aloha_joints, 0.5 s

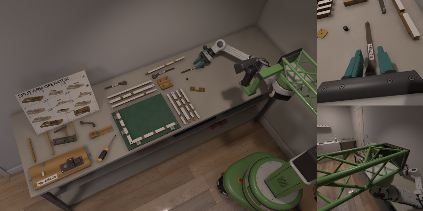R joints 37 57 -76 72 -77 67 -69, 887 185 881, 1 79 -61, 100 -2 0, 34. Torso joints 374. Base. Camera -95 1072 2460, 43 -26 -86, -46 -89 4
[0.653, 1.002, -1.320, 1.248, -1.350, 1.178, -1.204, 0.37, 0.374, 0.000, 0.000, 0.000]

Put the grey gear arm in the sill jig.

[0.642, 0.984, -1.326, 1.228, -1.355, 1.162, -1.224, 0.01, 0.374, 0.000, 0.000, 0.000]
